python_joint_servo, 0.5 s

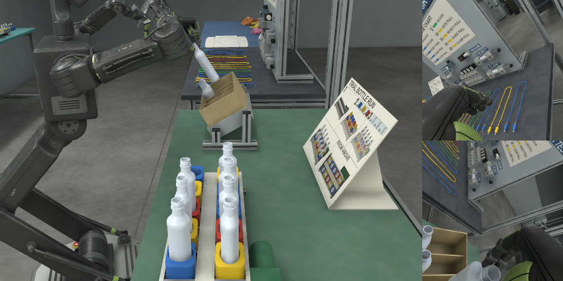R joints 109 16 -77 109 59 -82 41, 468 61 350, 49 -13 -86, 63 73 25, 15, tips 15 31 124, 24 62 126, 6 61 125, -10 42 56, -22 42 51. L joints 107 95 -67 133 71 -88 52, 374 414 336, 30 10 -95, -89 -32 -31, 96, tips 15 12 123, 21 -106 124, 4 -106 125, -13 -107 122, -28 -104 102. Torso joints 355. Base. Camera 158 -1523 654, 21 90 -39, 97 -23 -2
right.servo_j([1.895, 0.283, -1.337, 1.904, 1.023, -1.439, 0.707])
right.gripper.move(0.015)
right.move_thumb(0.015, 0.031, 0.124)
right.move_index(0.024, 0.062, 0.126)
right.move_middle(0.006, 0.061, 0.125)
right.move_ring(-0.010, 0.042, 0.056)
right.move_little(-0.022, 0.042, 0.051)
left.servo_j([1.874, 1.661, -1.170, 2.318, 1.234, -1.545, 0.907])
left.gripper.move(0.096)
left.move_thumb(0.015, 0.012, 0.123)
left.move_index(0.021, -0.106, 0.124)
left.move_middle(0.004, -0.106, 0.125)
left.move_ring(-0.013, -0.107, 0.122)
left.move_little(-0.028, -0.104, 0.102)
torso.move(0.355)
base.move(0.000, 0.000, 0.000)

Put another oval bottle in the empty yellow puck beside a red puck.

right.servo_j([1.843, 0.679, -1.216, 2.090, 1.226, -1.406, 0.526])
right.gripper.move(0.000)
right.move_thumb(0.018, 0.054, 0.116)
right.move_index(0.021, 0.047, 0.121)
right.move_middle(0.006, 0.052, 0.121)
right.move_ring(-0.011, 0.042, 0.056)
left.servo_j([1.873, 1.663, -1.171, 2.317, 1.234, -1.542, 0.905])
